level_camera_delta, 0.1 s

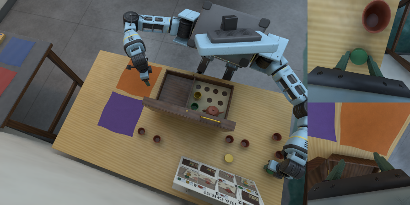R -163 1086 583, 9 100 1, -10 0 100, 87. L 520 1204 28, -1 100 0, 87 1 -49, 52. Base. Camera 1222, -11 93 35, 99 11 0

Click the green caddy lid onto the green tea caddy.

R500500500 L500500500500500500485 B500500500
